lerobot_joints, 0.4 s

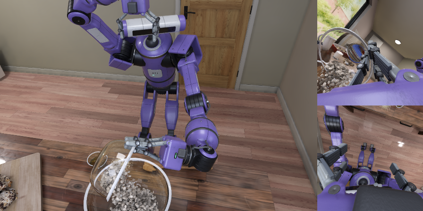R joints 170 53 -79 82 -42 115 -102, 414 7 1373, 0 0 -100, 0 -100 0, 128. L joints 100 34 2 28 -53 80 -27, 841 68 1201, 18 -93 33, -62 15 77, 4. Torso joints 371. Camera 1275 243 1693, -78 -15 -60, -16 99 -3
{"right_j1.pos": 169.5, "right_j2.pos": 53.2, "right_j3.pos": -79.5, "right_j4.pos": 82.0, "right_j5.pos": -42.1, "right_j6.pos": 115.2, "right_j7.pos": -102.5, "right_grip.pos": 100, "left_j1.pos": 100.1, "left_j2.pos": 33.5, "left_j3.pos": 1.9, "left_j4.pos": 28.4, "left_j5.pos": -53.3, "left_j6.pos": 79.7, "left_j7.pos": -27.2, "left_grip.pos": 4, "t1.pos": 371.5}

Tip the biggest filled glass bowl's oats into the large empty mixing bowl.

{"right_j1.pos": 169.6, "right_j2.pos": 53.2, "right_j3.pos": -79.5, "right_j4.pos": 82.1, "right_j5.pos": -42.1, "right_j6.pos": 115.2, "right_j7.pos": -102.4, "right_grip.pos": 100, "left_j1.pos": 101.1, "left_j2.pos": 32.6, "left_j3.pos": 7.6, "left_j4.pos": 23.8, "left_j5.pos": -46.7, "left_j6.pos": 80.4, "left_j7.pos": -27.2, "left_grip.pos": 0, "t1.pos": 371.6}
